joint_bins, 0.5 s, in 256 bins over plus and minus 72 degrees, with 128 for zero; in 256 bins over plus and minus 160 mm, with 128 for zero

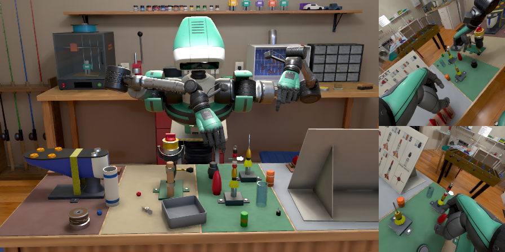R joints 129 24 -101 96 -97 55 -111, 576 81 147, -7 26 -96, 96 27 0, 17, tips 15 25 124, 15 70 125, 6 43 74, -10 40 66, -21 39 60. L joints 136 98 -78 128 109 -86 23, 398 304 245, -4 -17 -98, -96 26 0, 15, tips 16 -26 124, 15 -68 126, 7 -43 74, -10 -40 66, -21 -39 60. Torso joints 123. Base. Camera 1652 20 545, -96 -4 -29, -4 100 -1

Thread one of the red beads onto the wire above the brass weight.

127 141 132 110 143 135 83 44 128 128 128 128 128 128 128 128 128 128 128 128 128 128 128 128 128 128 128 128 129 128 39 128 128 128 128 128 128 128 128 128 128 128 128 128 128 128 129 128 128 128
